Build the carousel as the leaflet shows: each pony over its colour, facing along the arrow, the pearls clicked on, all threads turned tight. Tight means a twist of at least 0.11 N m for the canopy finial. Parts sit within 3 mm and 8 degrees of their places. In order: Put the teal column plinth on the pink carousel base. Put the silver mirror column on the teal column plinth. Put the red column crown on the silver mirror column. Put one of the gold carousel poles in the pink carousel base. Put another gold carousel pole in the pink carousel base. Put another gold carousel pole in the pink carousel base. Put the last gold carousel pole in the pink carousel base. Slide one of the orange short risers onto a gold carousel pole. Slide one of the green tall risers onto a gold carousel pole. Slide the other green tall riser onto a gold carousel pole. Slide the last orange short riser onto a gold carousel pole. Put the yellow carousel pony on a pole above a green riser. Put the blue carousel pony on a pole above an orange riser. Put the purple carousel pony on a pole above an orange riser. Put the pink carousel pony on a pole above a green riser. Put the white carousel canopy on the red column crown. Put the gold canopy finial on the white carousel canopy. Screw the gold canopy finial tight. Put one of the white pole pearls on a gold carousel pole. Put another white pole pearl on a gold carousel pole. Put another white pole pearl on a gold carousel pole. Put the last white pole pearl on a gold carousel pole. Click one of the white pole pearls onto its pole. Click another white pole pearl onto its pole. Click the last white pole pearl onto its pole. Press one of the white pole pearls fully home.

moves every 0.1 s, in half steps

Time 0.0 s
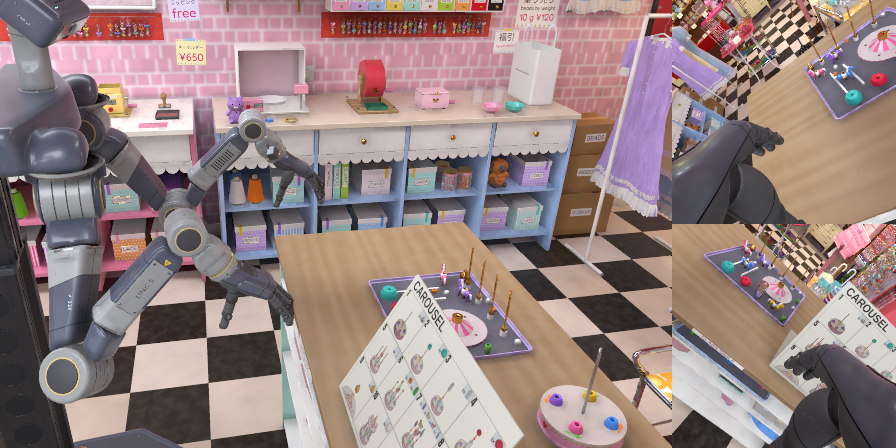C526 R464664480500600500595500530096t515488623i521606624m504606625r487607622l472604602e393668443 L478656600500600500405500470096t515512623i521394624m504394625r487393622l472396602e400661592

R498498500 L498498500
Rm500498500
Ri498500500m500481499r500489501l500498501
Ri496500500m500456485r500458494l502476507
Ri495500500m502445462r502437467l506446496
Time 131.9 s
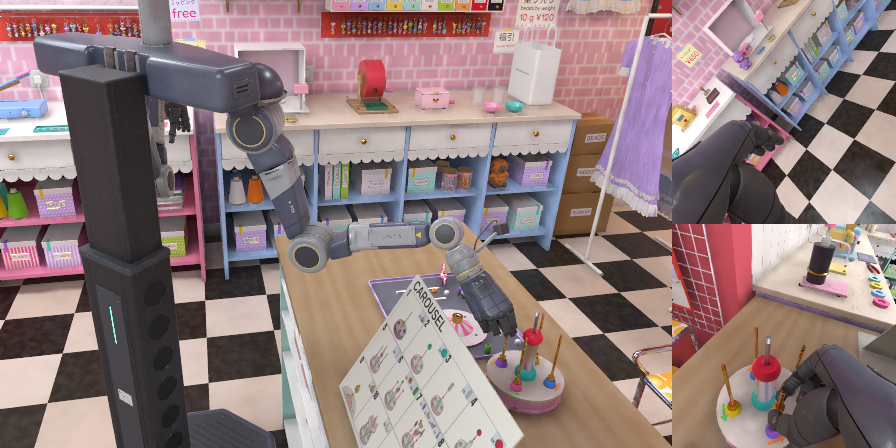C526 R592681497545588512524501403003t516533624i516557625m506544571r490541563l478540556e488656536 L381641686500600500484500401096t515512623i521394624m504394625r487393622l472396602e377655624

R496554499
R496550499
R498538500
R498526500
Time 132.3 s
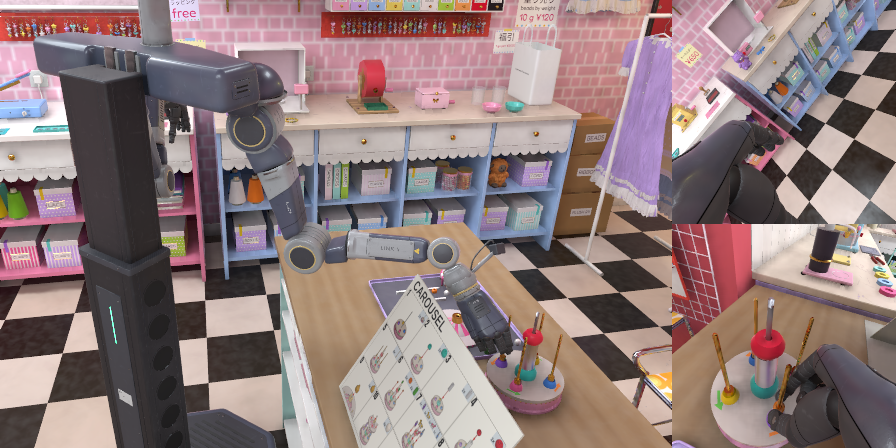C526 R592692497545588513525501403003t516533624i516557625m506544571r490541563l478540556e486657537 L381641686500600500484500401096t515512623i521394624m504394625r487393622l472396602e377655624

R498514498
R498508498
hold
hold
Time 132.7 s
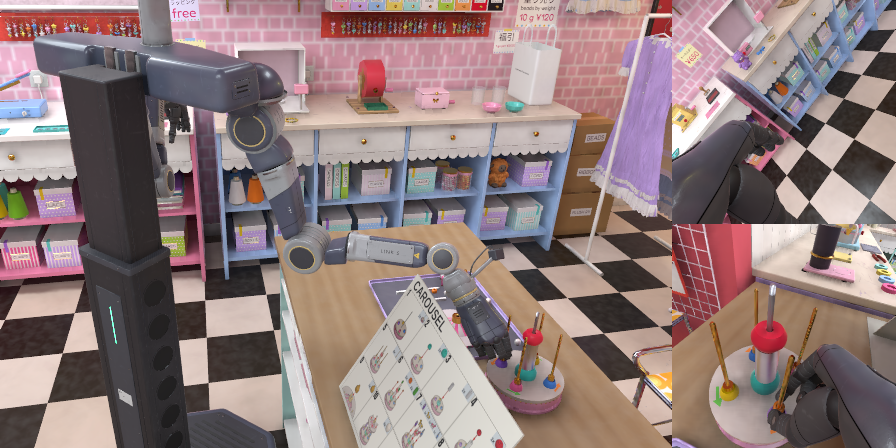C526 R592695497545588512524501403003t516533624i516557625m506544571r490541563l478540556e486657537 L381641686500600500484500401096t515512623i521394624m504394625r487393622l472396602e377655624

hold
Rt500502500i500499500
Rt500499500i500499500
Rt500498500i500501500
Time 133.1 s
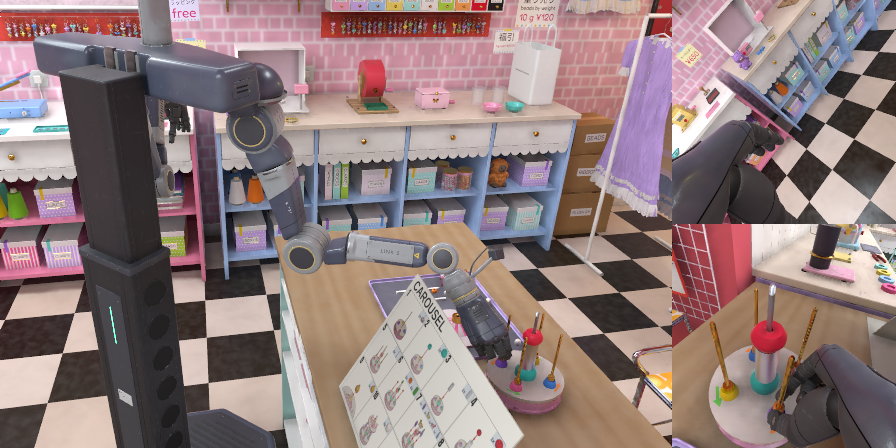C526 R592694497545588512524501403004t516532624i516558626m506544571r490541563l478540556e486657537 L381641686500600500484500401096t515512623i521394624m504394625r487393622l472396602e377655624

Rt500497500i500503500
Rt500496500i499505500
Rt500495500i499508500m500500501r500500501l500500501
Rt500497500m500500502r500500502l500500502
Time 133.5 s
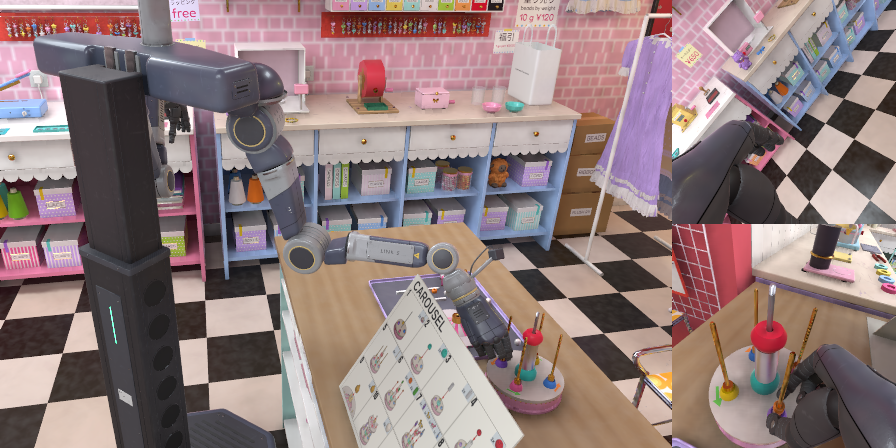C526 R592695497545588512524501403011t516528624i515562625m506544571r490541563l478540557e486657537 L381641686500600500484500401096t515512623i521394624m504394625r487393622l472396602e377655624

Ri500505500
Rm500500502r500500502
Rl501500501
R498490498r500499501
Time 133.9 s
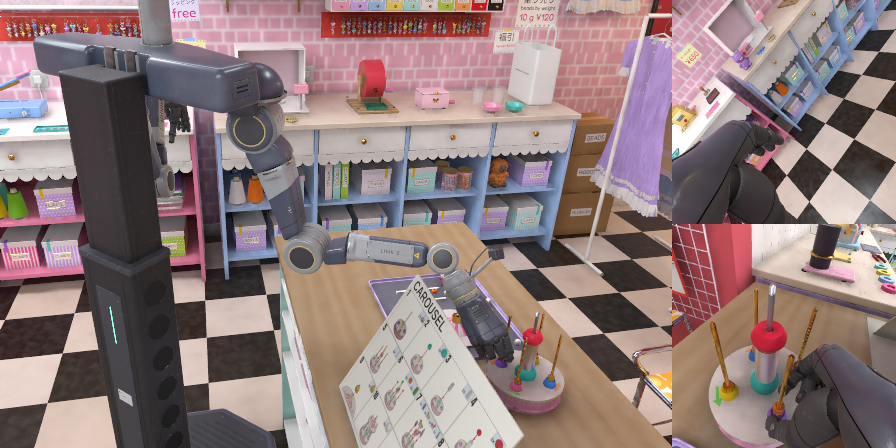C526 R592694497545588512524501403014t515526624i515567625m506544573r490541565l478539558e486657537 L381641686500600500484500401096t515512623i521394624m504394625r487393622l472396602e377655624

R498474498m500499501
R498454500l500500501
R498440500
R498426500
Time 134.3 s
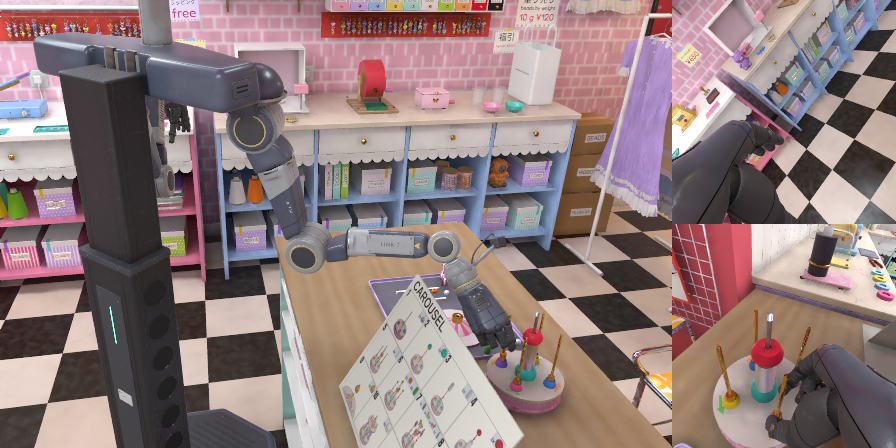C526 R592686497545588512524501403014t515526624i515567625m506543575r490540566l479539560e487656537 L381641686500600500484500401096t515512623i521394624m504394625r487393622l472396602e377655624

R498412498e521490491
R500410512e525488492
R499422535
R486446559500504502500
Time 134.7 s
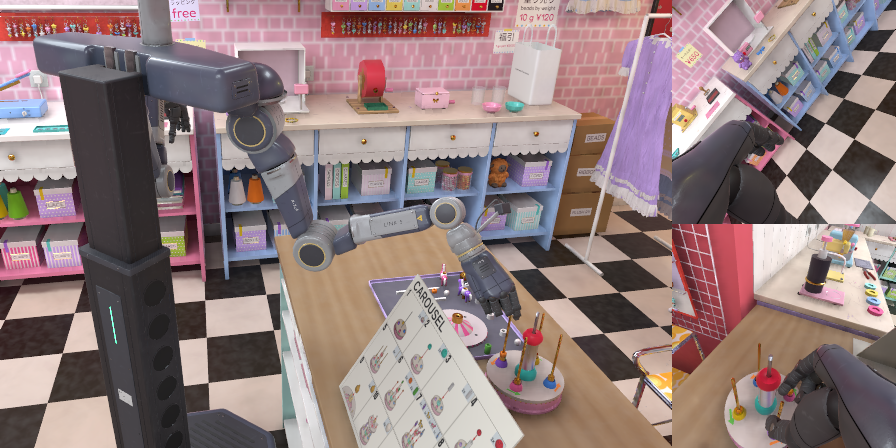C526 R592667501545588512524501403014t515526624i515567625m506543575r490540566l479539560e492654536 L381641686500600500484500401096t515512623i521394624m504394625r487393622l472396602e377655624

R460478572499508504500
R438508572499510504500
R421528556499512506500
R415542538499512506500
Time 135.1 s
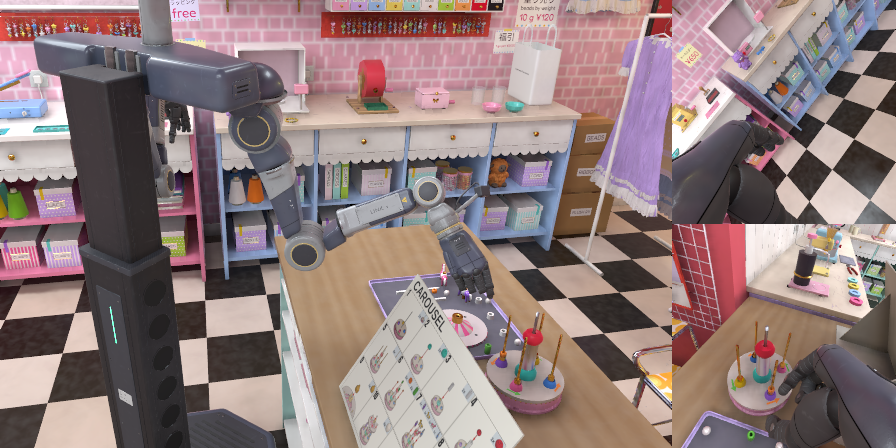C526 R580667516543590508517501401014t515526624i515567625m506543575r490540566l479539560e483658541 L381641686500600499484500401096t515512623i521394624m504394625r487393622l472396602e377655624

R413552525499510506500
R415560510499510506500
R419564499499510506500
R428568488501508504500
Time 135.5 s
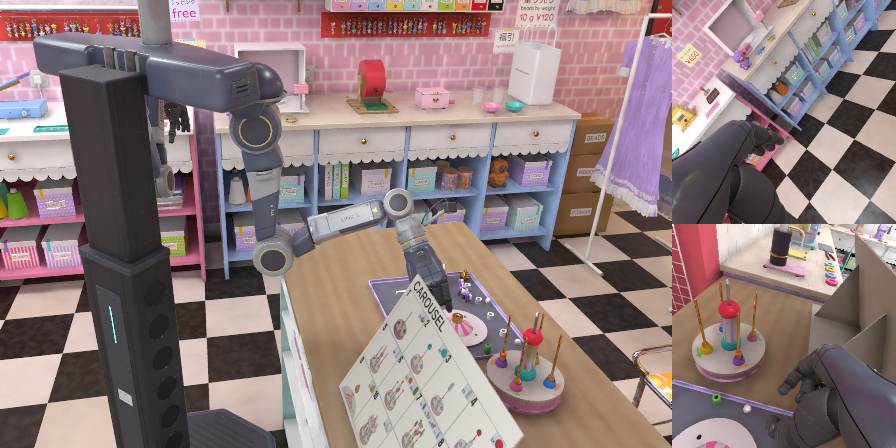C526 R561680519539592504509500400014t515526624i515567625m506543575r490540566l479539560e465661540 L381641686500600500484500401096t515512623i521394624m504394625r487393622l472396602e377655624

R438568477501508504500
R451562467
R464556463500502502500
R477548469500502502500
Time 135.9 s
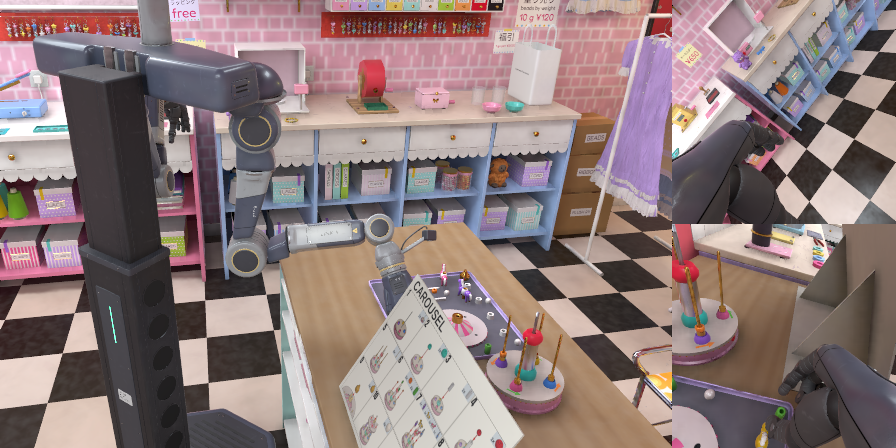C526 R550694512538593502505500400014t515526624i515567625m506543575r490540566l479539560e452661539 L381641686500600500484500401096t515512623i521394624m504394625r487393622l472396602e377655624

R489542479
R496530486
R497514494
hold
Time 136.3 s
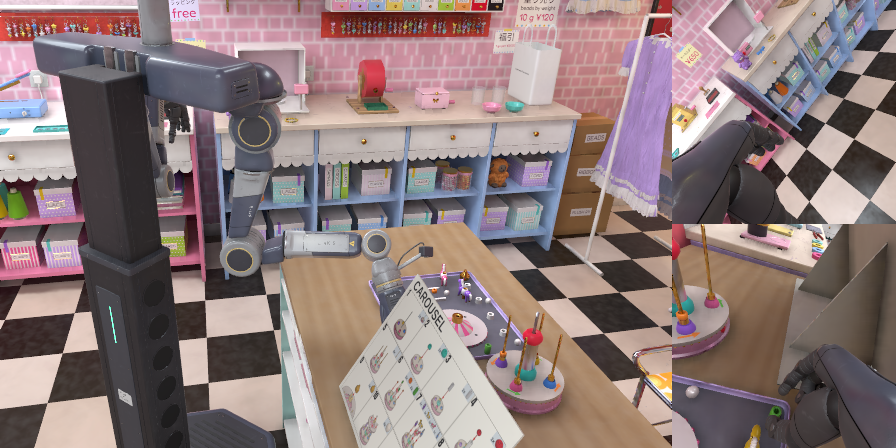C526 R549701509537593502505500400014t515526624i515567625m506543575r490540566l479539560e450661539 L381641686500600500484500401096t515512623i521394624m504394625r487393622l472396602e377655624

hold
hold
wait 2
R502500498
hold
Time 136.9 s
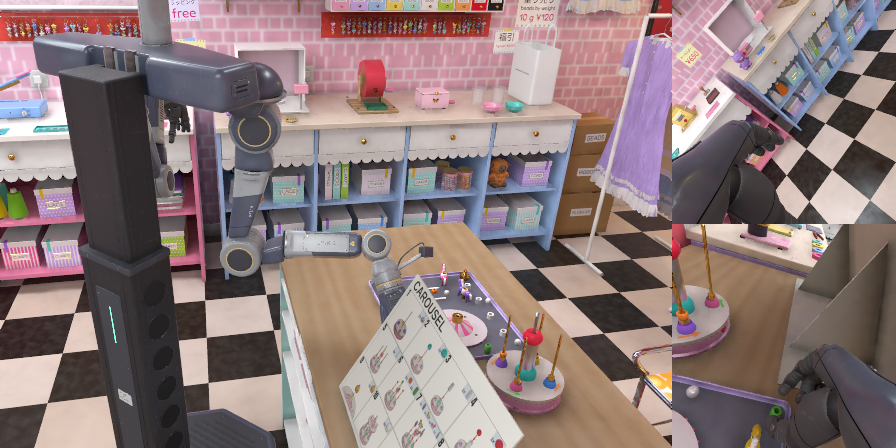C526 R549701509537593502505500400014t515526624i515567625m506543575r490540566l479539560e450661539 L381641686500600500484500401096t515512623i521394624m504394625r487393622l472396602e377655624

hold
hold
R498508498
R498518498
R498520498
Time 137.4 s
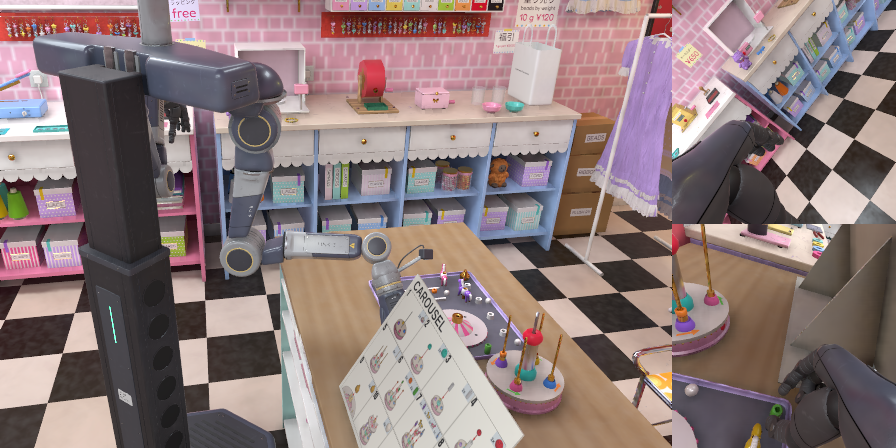C526 R549703509537593502505500400014t515526624i515567625m506543575r490540566l479539560e450661539 L381641686500600500484500401096t515512623i521394624m504394625r487393622l472396602e377655624

R500516498
R500512498
R500508500
hold
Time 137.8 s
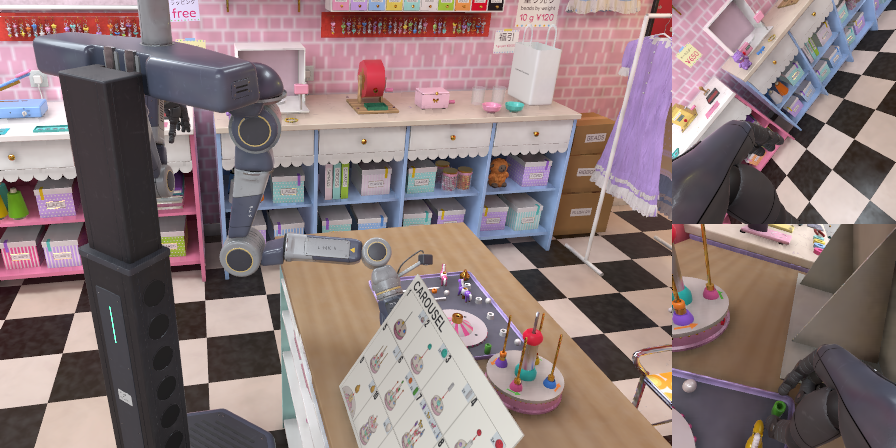C526 R549706509537593502505500400014t515526624i515567625m506543575r490540566l479539560e450661539 L381641686500600500484500401096t515512623i521394624m504394625r487393622l472396602e377655624

hold
R498500498
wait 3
Rt500505500i500495500
hold
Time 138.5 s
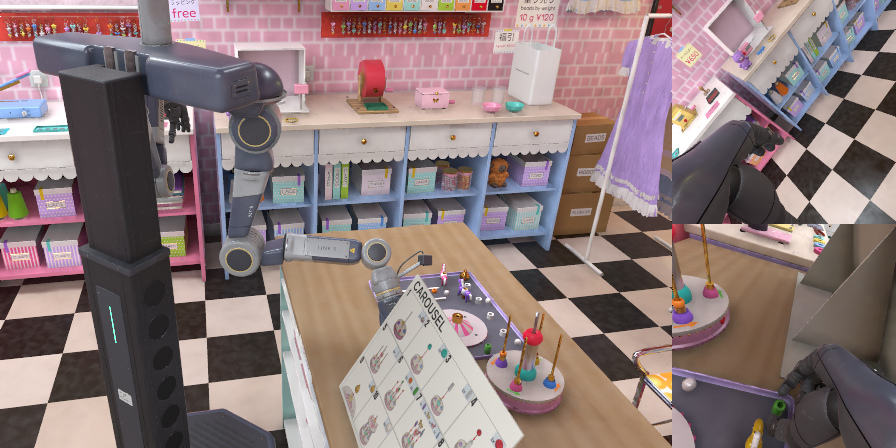C526 R549706509537593502505500400010t516529624i515565626m506543574r490540566l479539560e450661539 L381641686500600500484500401096t515512623i521394624m504394625r487393622l472396602e377655624

Rt499505500i500495500
Rt499504500i500494500
Rt500504500
Rt500504500i501494500
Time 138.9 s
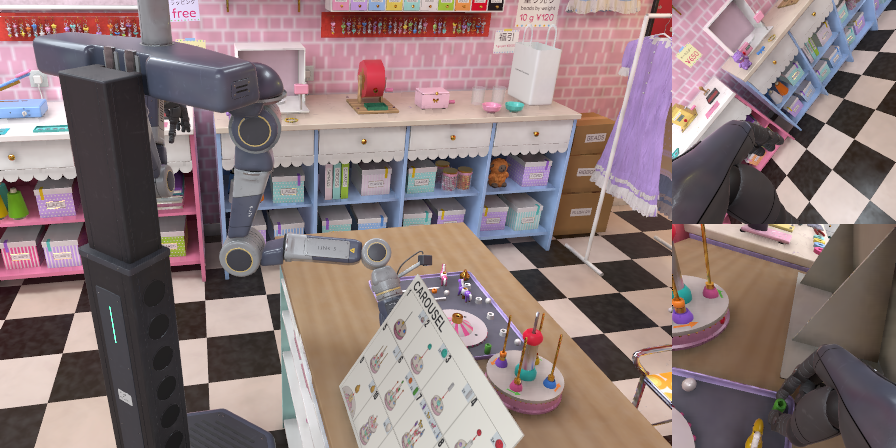C526 R549706509537593502505500400003t515533625i516559626m506543574r490540566l479539560e450661539 L381641686500600500484500401096t515512623i521394624m504394625r487393622l472396602e377655624

Rt500501499i500497499
Rt500504499i501495498m500500498r500500499l500500498
Rm500500497r500500497
Rt501506499i501495499m500500497l500500497
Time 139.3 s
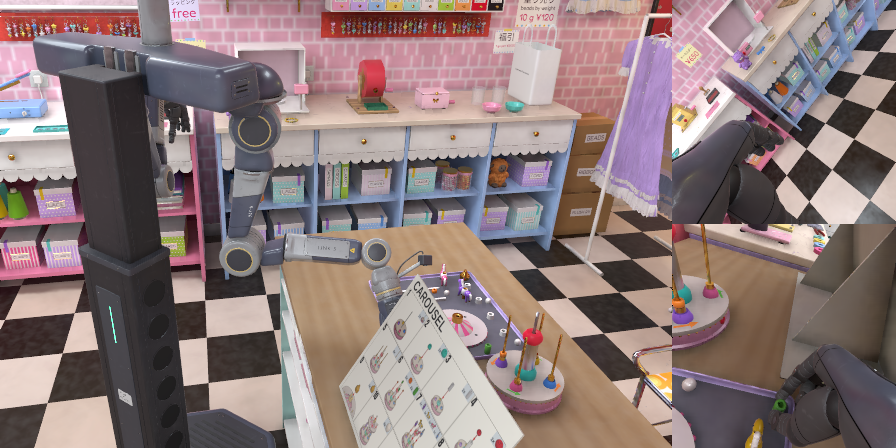C526 R549706509537593502505500400003t515533625i516558625m506543572r490540564l478539558e450661539 L381641686500600500484500401096t515512623i521394624m504394625r487393622l472396602e377655624

Rm500500497r500500497
hold
Rm500500497r499501498l501501498
R500490498
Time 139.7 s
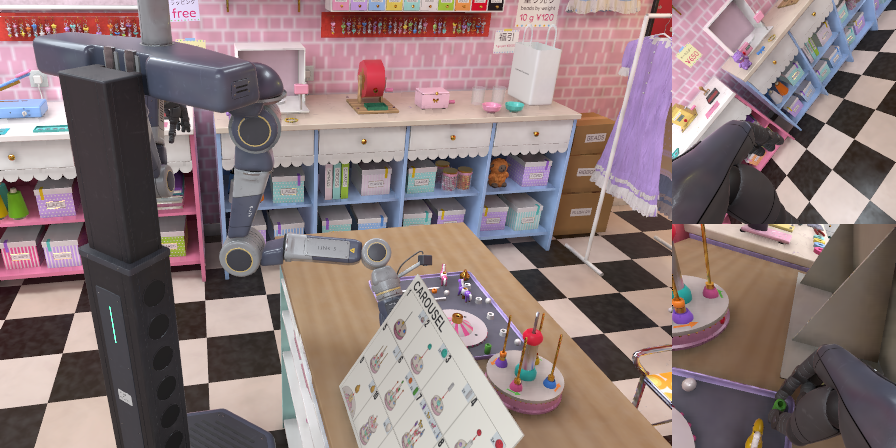C526 R549706509537593502505500400002t515534625i516558626m506544569r490541561l479540555e450661539 L381641686500600500484500401096t515512623i521394624m504394625r487393622l472396602e377655624

R500472498
R503454504
R512442514
R527432518500502500500
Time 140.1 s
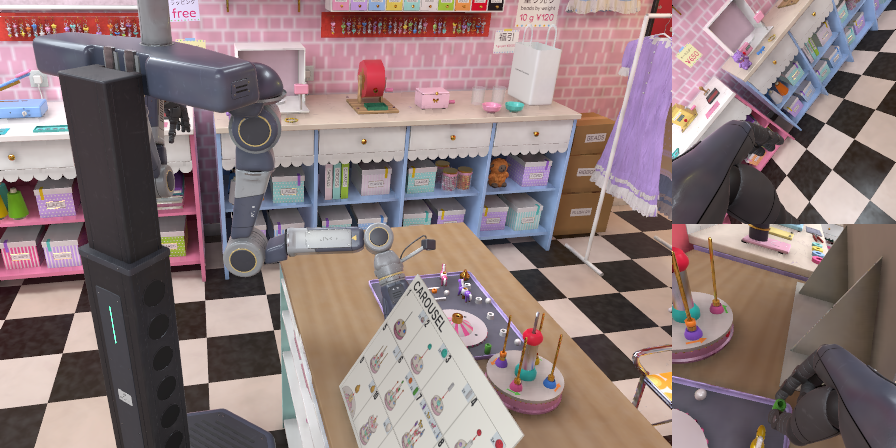C526 R551695511537593502504500400002t515534625i516558626m507543568r490541561l479541555e451661539 L381641686500600500484500401096t515512623i521394624m504394625r487393622l472396602e377655624

R541424518
R553420515500502500500
R561422503500504500500
R568426492502504500500e599488502
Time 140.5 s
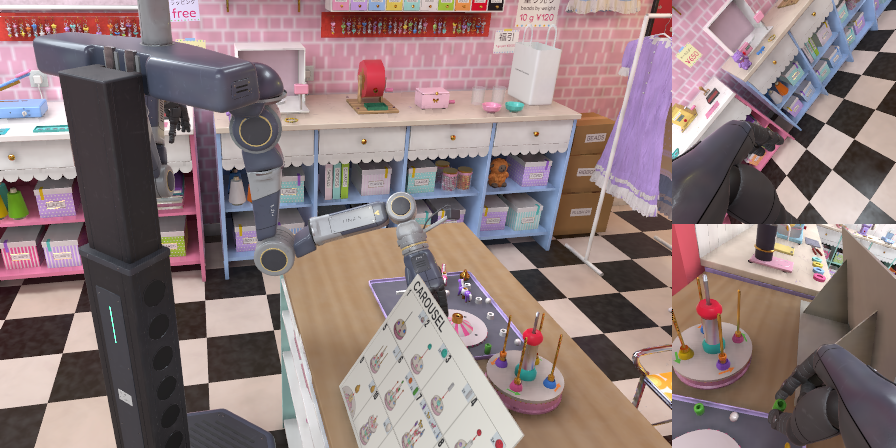C526 R563678514537593501502500400002t515534625i516558626m507543568r490541561l479541555e468661541 L381641686500600499484500401096t515512623i521394624m504394625r487393622l472396602e377655624

R572432480502506502500e603478497
R576438467500506502500e603470497
R577446461502506500500e596464494
R576454451502508500500
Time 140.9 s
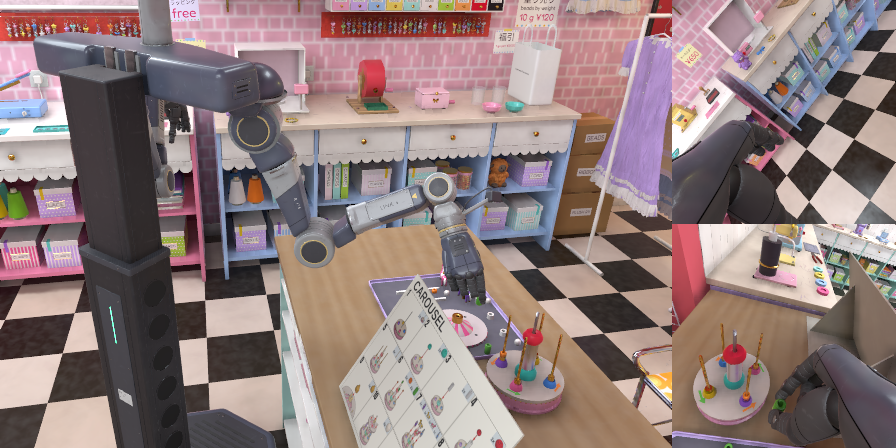C526 R581665507536593501497502400002t515534625i516558626m507543568r490541561l479541555e490655540 L381641686500600500484500401096t515512623i521394624m504394625r487393622l472396602e377655624

R574462441502508500500
R565472434502506498500
R554484428500506498500
R538496428500506500500
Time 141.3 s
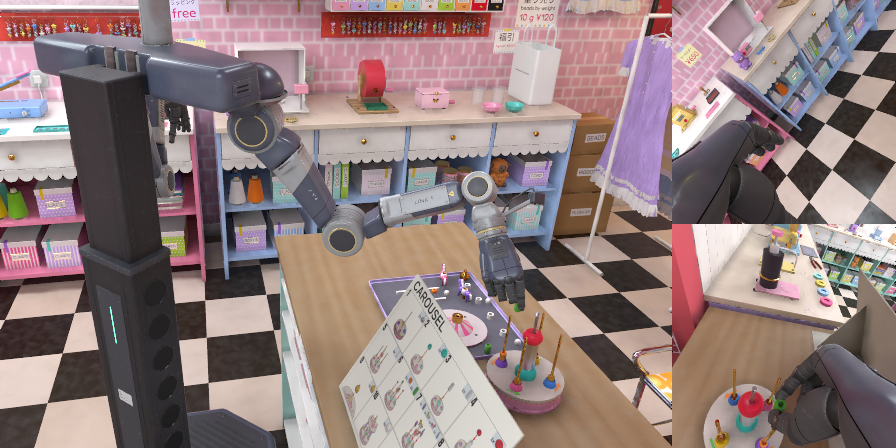C526 R595660492536593499492503400002t515534625i516558626m507543568r490541561l479541555e507644536 L381641686500600500484500401096t515512623i521394624m504394625r487393622l472396602e377655624

R521506432
R504514443500502498500
R491516455500502498500
R488512469
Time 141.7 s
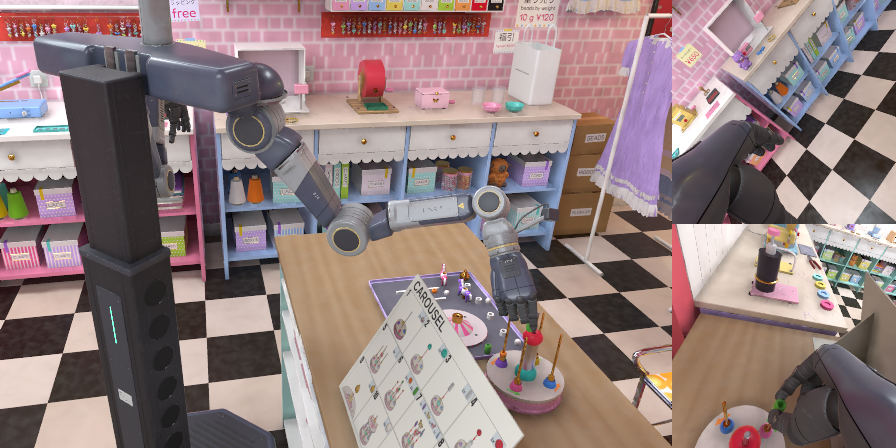C526 R596663480536593499490503401002t515534625i516558626m507543568r490541561l479541555e510641531 L381641686500600500484500401096t515512623i521394624m504394625r487393622l472396602e377655624

R490506487
hold
hold
hold
hold
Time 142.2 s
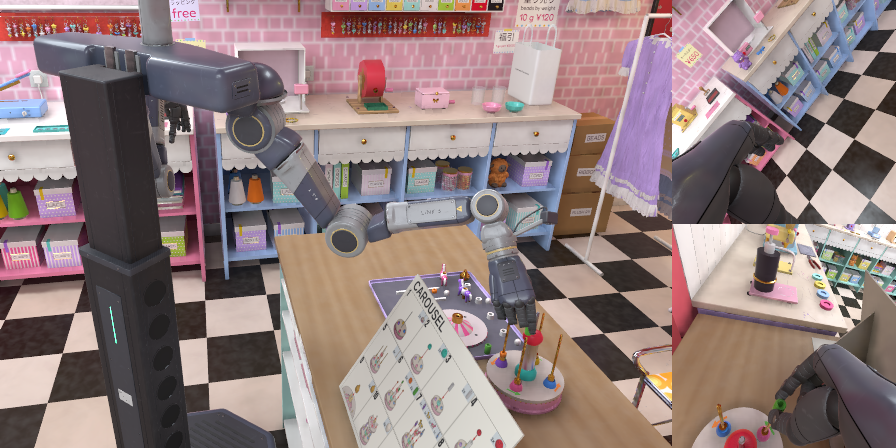C526 R596664479536593499490503401002t515534625i516558626m507543568r490541561l479541555e509642531 L381641686500600500484500401096t515512623i521394624m504394625r487393622l472396602e377655624

hold
R496496501
hold
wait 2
R496500499
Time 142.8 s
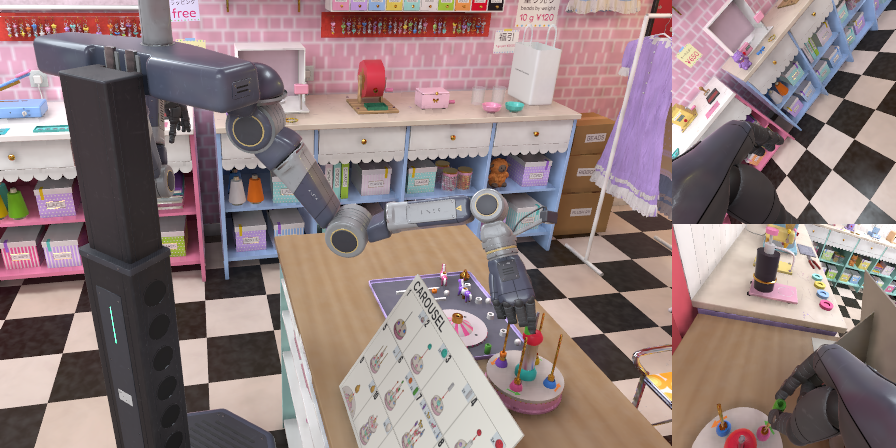C526 R596664480536593499490503401002t515534625i516558626m507543568r490541561l479541555e509642531 L381641686500600500484500401096t515512623i521394624m504394625r487393622l472396602e377655624

R494504499
R496504499
R498504500
R498504500
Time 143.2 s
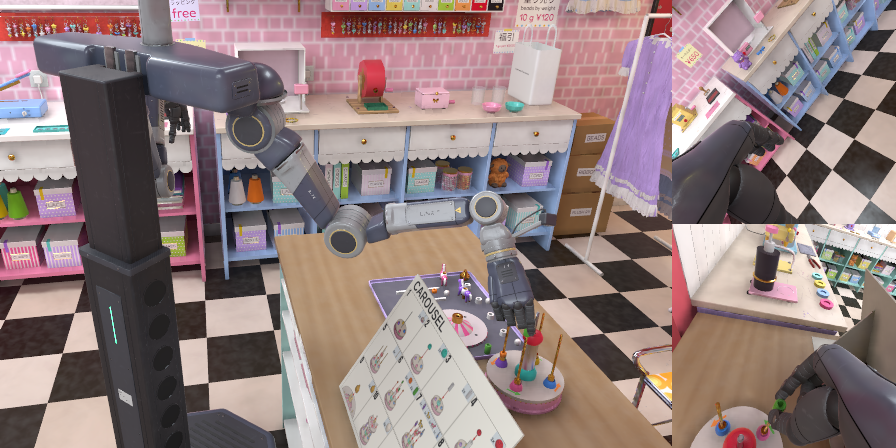C526 R595665480536593499490503401002t515534625i516558626m507543568r490541561l479541555e508643531 L381641686500600500484500401096t515512623i521394624m504394625r487393622l472396602e377655624

R496504501
R496506499
R498508498
R498510498
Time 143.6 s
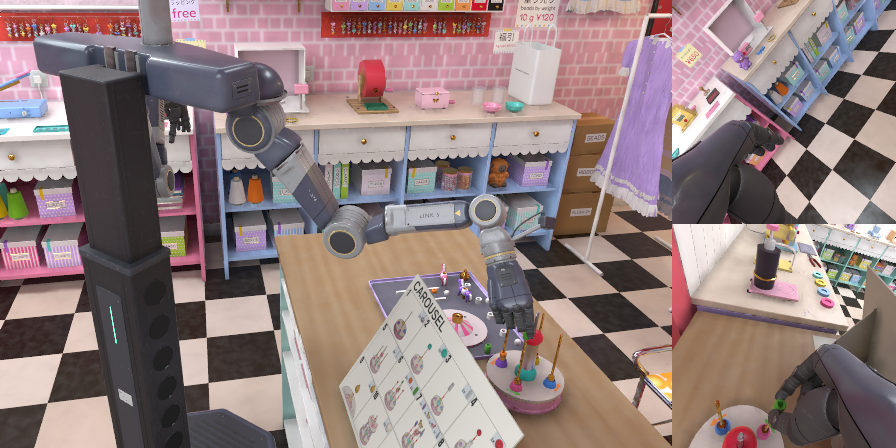C526 R595667480536593499490503401002t515534625i516558626m507543568r490541561l479541555e508643531 L381641686500600500484500401096t515512623i521394624m504394625r487393622l472396602e377655624

R496512501
R496516501
R498524500500500498500
R498534498
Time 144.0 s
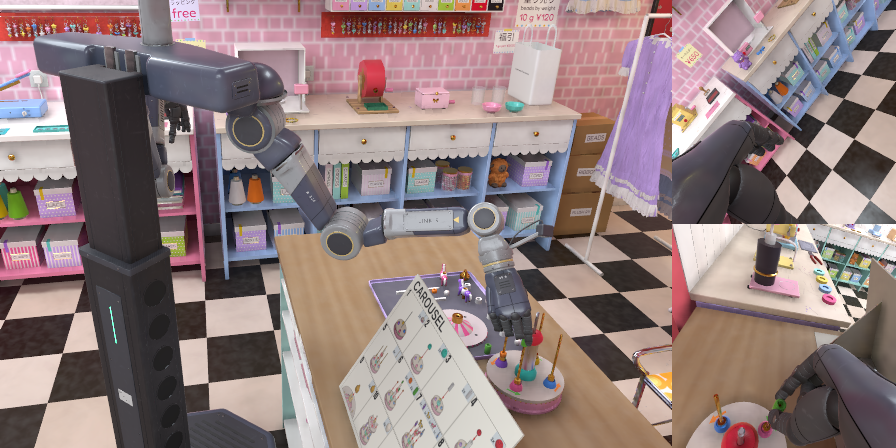C526 R595672480537593499490503401002t515534625i516558626m507543568r490541561l479541555e507644531 L381641686500600500484500401096t515512623i521394624m504394625r487393622l472396602e377655624

R498544498
R496548499
R496550501
R498550500
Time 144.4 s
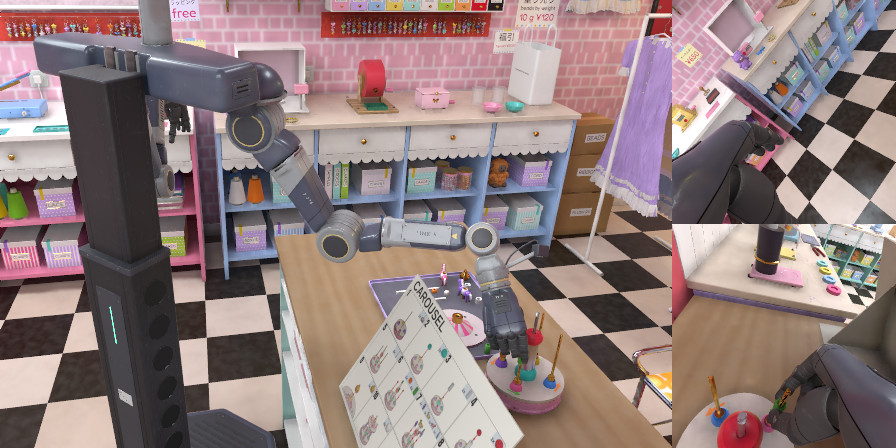C526 R595683480537593499490503401002t515534625i516558626m507543568r490541561l479541555e505646532 L381641686500600500484500401096t515512623i521394624m504394625r487393622l472396602e377655624

R498550500
R498538498
R498524498
R498512500
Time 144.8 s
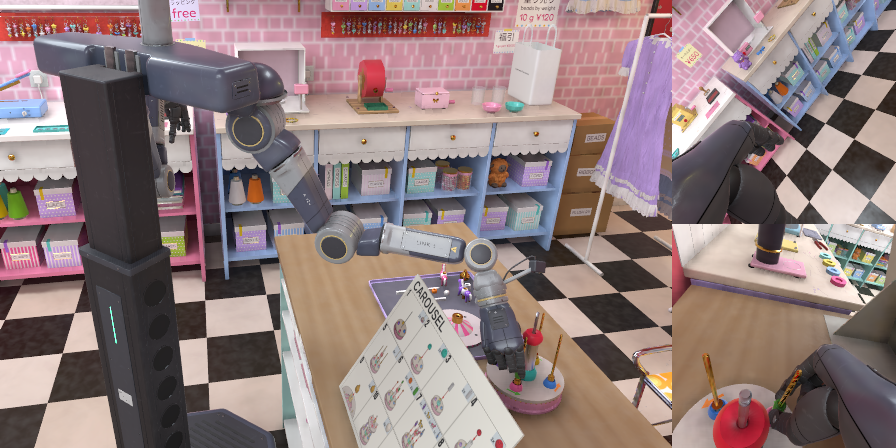C526 R595691480537593499490503401002t515534625i516558626m507543568r490541561l479541555e504646532 L381641686500600500484500401096t515512623i521394624m504394625r487393622l472396602e377655624

R496506501
hold
hold
hold
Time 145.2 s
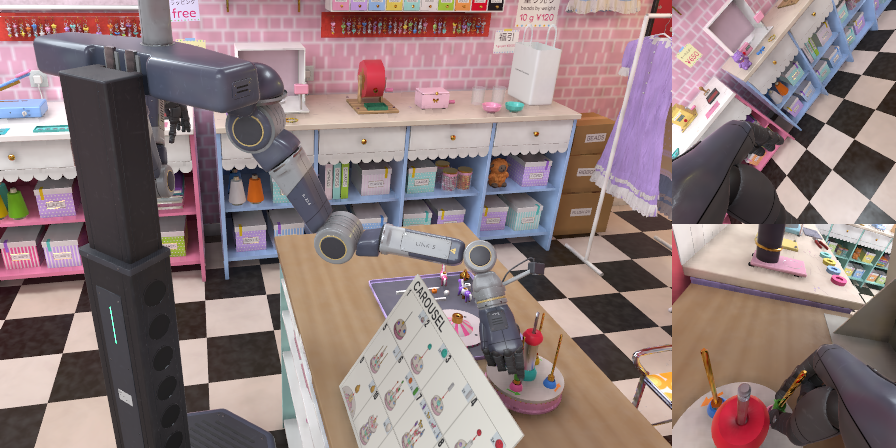C526 R595692480537593499490503401002t515534625i516558626m507543568r490541561l479541555e503647532 L381641686500600500484500401096t515512623i521394624m504394625r487393622l472396602e377655624

Rt501503499i500498499
Rt501500500i500499500
Rt500498500i500501500
Rt500497500i500503500
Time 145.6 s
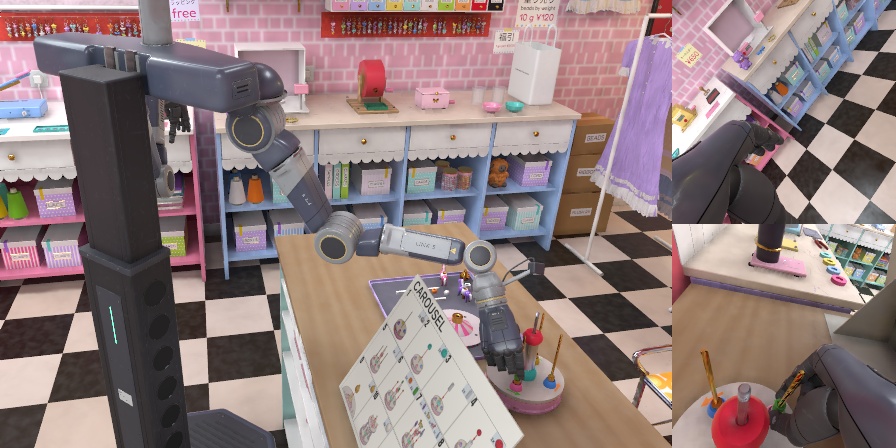C526 R595692480537593499490503401004t515532625i516559626m507543568r490541561l479541555e503647532 L381641686500600500484500401096t515512623i521394624m504394625r487393622l472396602e377655624

Rt500496500i500504500
Rt500493500i499509500m500500502r500500501l500500501
Rt500496500r500500502l500500502
Rm500499503r500500503
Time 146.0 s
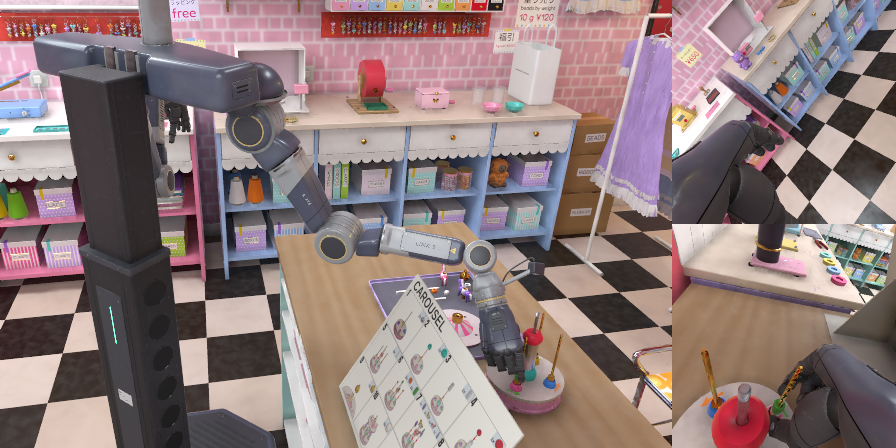C526 R595692480537593499490503401014t515526625i515567626m507543570r490541562l478540556e503647532 L381641686500600500484500401096t515512623i521394624m504394625r487393622l472396602e377655624

Ri500501500m500499503l500500502
Rm500500502r500500502
Rm500500502r500500502
Rm500501502l500499501
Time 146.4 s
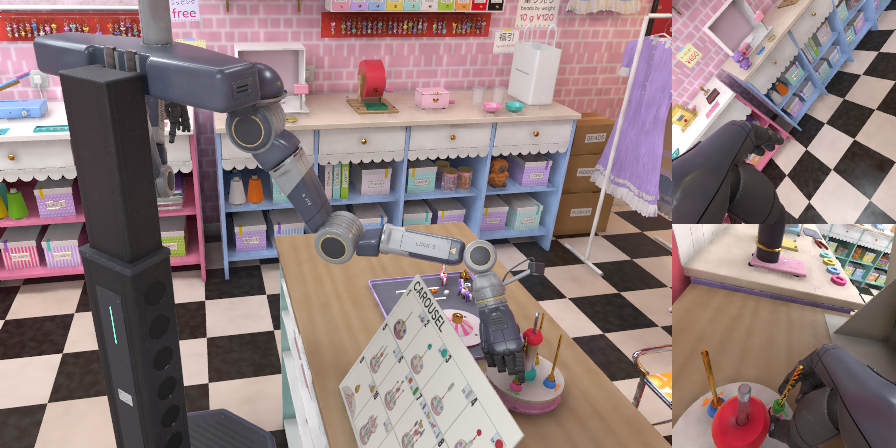C526 R595692480537593499490503401014t515526625i515568626m507543573r490541565l478540558e503647532 L381641686500600500484500401096t515512623i521394624m504394625r487393622l472396602e377655624

R498494500r500500502
R498488500
R498476498l501500501
R498464498l501500501
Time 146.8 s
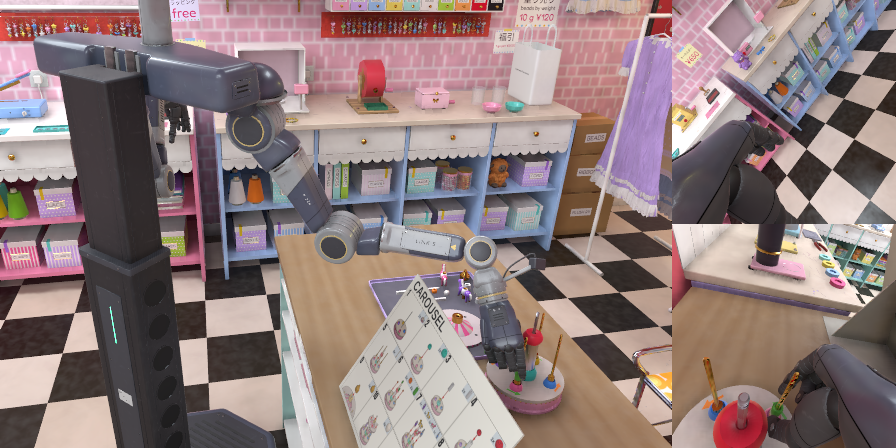C526 R595688479537593499490503401014t515526625i515568626m507543574r490541566l478540559e504647532 L381641686500600500484500401096t515512623i521394624m504394625r487393622l472396602e377655624

R498452500
R498438500e507494495
R498428498
R498424498
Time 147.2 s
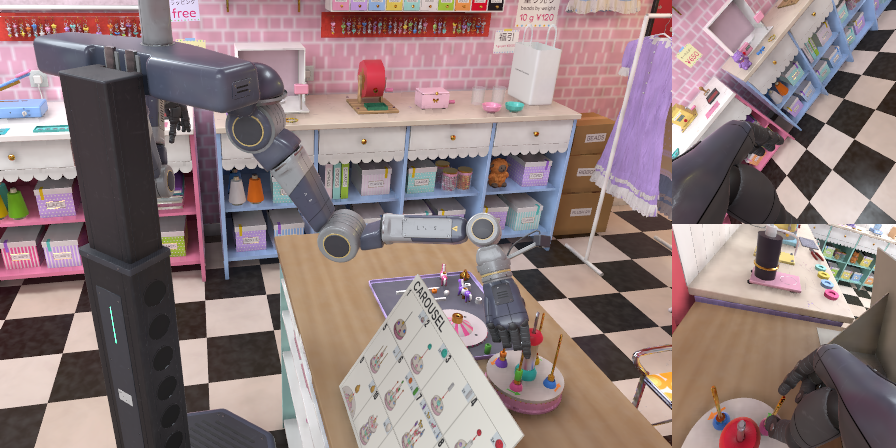C526 R595675480537593499490503401014t515526625i515568626m507543574r490541566l479539559e505645531 L381641686500600500484500401096t515512623i521394624m504394625r487393622l472396602e377655624

R498432500
R498448500
R498468498
R498486498
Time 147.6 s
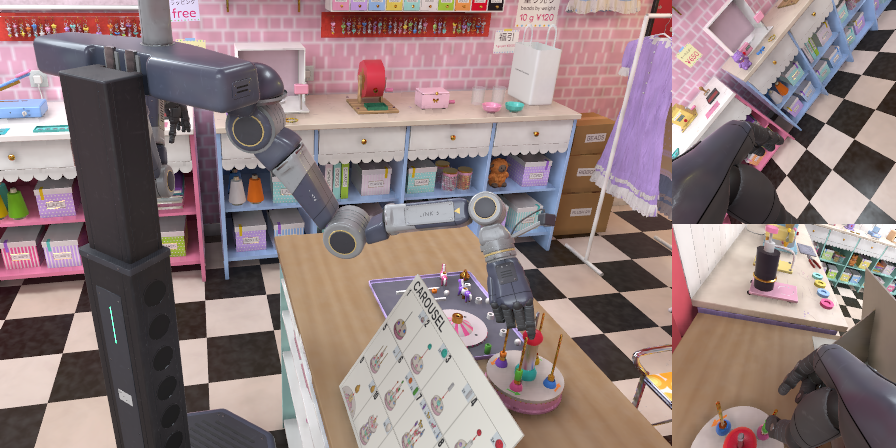C526 R595665480537593499490503401014t515526625i515568626m507543574r490541566l479539559e508643531 L381641686500600500484500401096t515512623i521394624m504394625r487393622l472396602e377655624

hold
hold
hold
Re507498519
Re511494535
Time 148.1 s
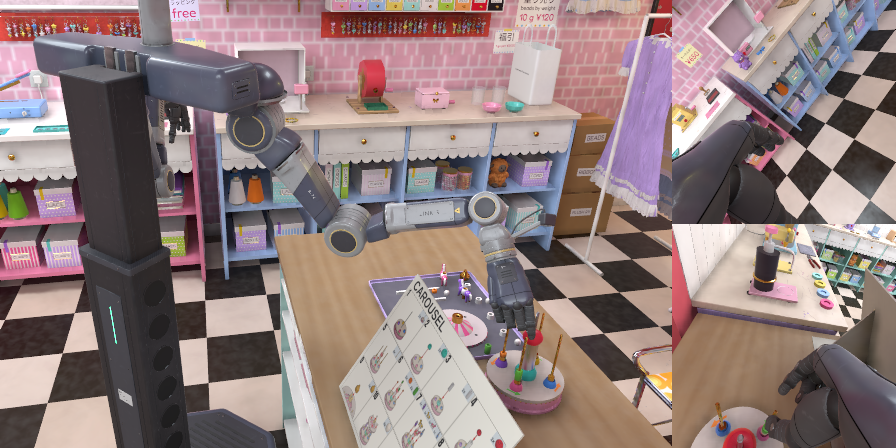C526 R595665480537593499490503401014t515526625i515568626m507543574r490541566l479539559e509643533 L381641686500600500484500401096t515512623i521394624m504394625r487393622l472396602e377655624

R498496500e513492536
Re513490535
Re513488535
Re511488535
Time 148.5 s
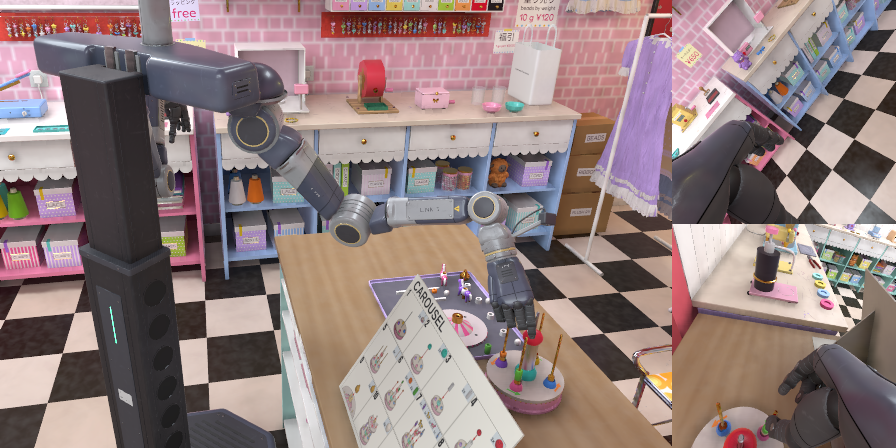C526 R595665480537593499490503401014t515526625i515568626m507543574r490541566l479539559e511641540 L381641686500600500484500401096t515512623i521394624m504394625r487393622l472396602e377655624

R496500501e510488531
Re507492519
hold
hold
hold
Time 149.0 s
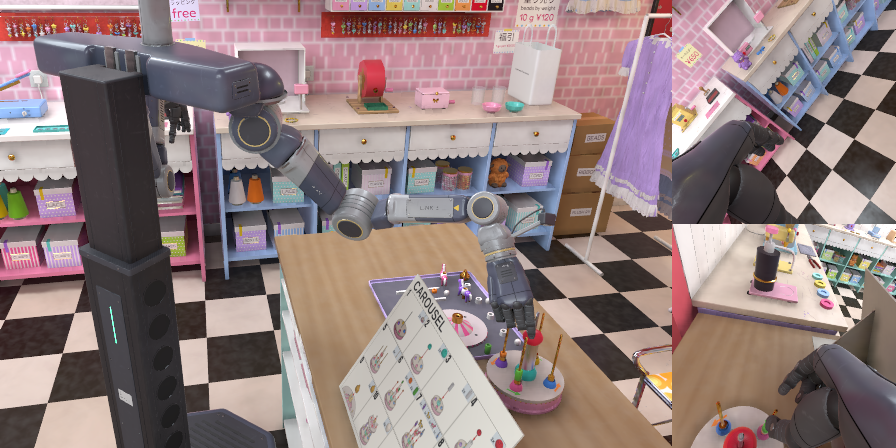C526 R595665480537593499490503401014t515526625i515568626m507543574r490541566l479539559e513639545 L381641686500600500484500401096t515512623i521394624m504394625r487393622l472396602e377655624

Re497504490
R498498498e493510479
Re490512471
R496498499500500500500e488512469
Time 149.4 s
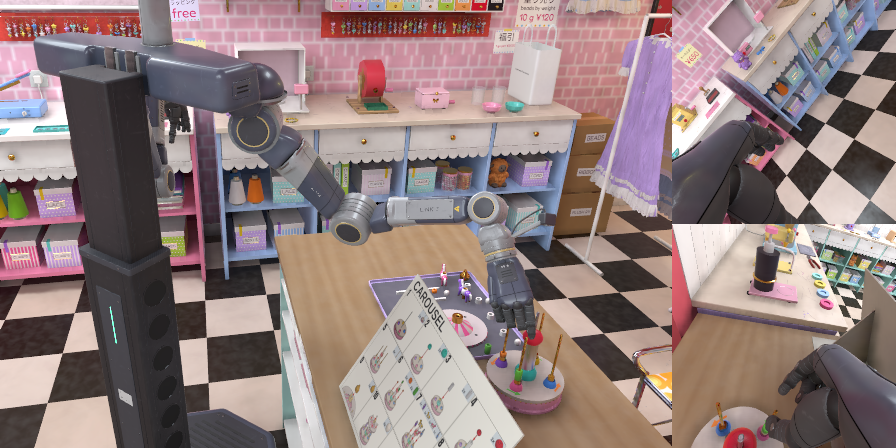C526 R595665480537593499490503401014t515526625i515568626m507543574r490541566l479539559e511641541 L381641686500600500484500401096t515512623i521394624m504394625r487393622l472396602e377656624

Re488510469
Re490508469
R498498500
hold
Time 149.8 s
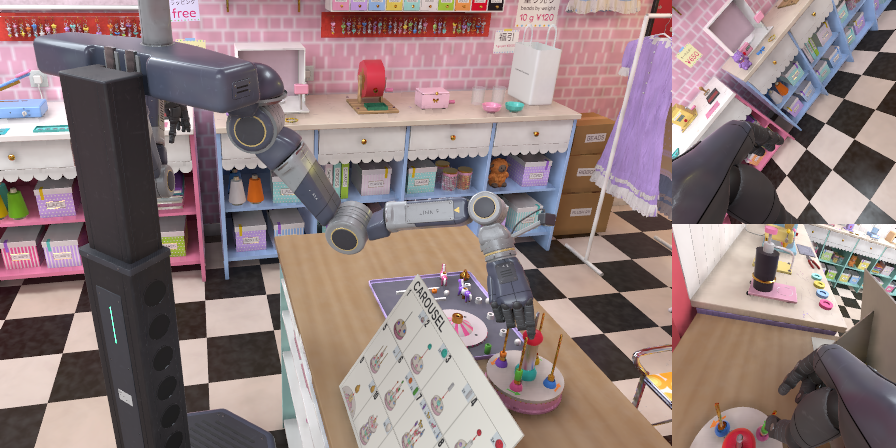C526 R595665479537593498490502401014t515526625i515568626m507543574r490541566l479539559e509642535 L381641686500600500484500401096t515512623i521394624m504394625r487393622l472396602e377655624

hold
R499482506501490508500
R498468514500480516500
R499468518499474520500
